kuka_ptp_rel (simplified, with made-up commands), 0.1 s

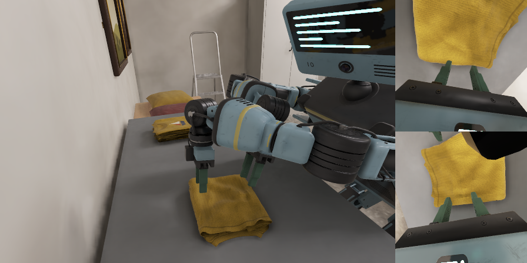R joints 142 13 -90 103 -96 82 93, 509 41 87, 35 14 -93, 2 -99 -14, 46. L joints 139 0 -92 51 91 -99 -130, 648 31 88, 9 14 -99, 1 99 14, 45. Torso joints 250. Base. Camera 735 545 483, -15 -90 -41, -98 19 -6

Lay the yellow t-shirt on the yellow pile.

R: PTP_REL {A1 -0.02, A2 0.09, A3 0.01, A4 0.05, A5 -0.01, A6 -0.02, A7 -0.03}
L: PTP_REL {A1 -0.02, A2 -0.18, A3 -0.01, A4 -0.18, A5 -0.02, A6 -0.01, A7 -0.01}
